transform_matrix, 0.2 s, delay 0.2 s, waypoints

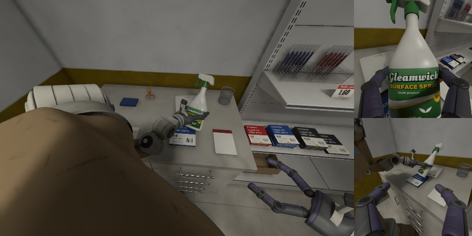R 317 -9 228, -2 98 -20, 99 -1 -14, 100, tips 0 -59 146, 0 57 147. L 418 335 143, 93 16 -33, 23 -95 19, 94, tips 0 57 147, 0 -54 147. Camera 65 61 585, 42 51 -75, 77 -64 0
right matrix: 0.139 0.990 -0.015 0.317 0.203 -0.014 0.979 -0.009 0.969 -0.139 -0.203 0.228; gripper: 0.100; thumb: 0.000 -0.059 0.146; index: 0.000 0.057 0.147
left matrix: 0.283 0.233 0.930 0.418 0.254 -0.953 0.162 0.335 0.925 0.191 -0.329 0.143; gripper: 0.094; thumb: 0.000 0.057 0.147; index: 0.000 -0.054 0.147

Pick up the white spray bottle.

right matrix: 0.106 0.994 -0.017 0.323 0.231 -0.008 0.973 0.012 0.967 -0.107 -0.231 0.216; gripper: 0.101; index: 0.000 0.058 0.147
left matrix: 0.148 0.145 0.978 0.413 0.216 -0.970 0.111 0.301 0.965 0.195 -0.174 0.147; gripper: 0.080; thumb: 0.000 0.018 0.142; index: 0.000 0.003 0.132
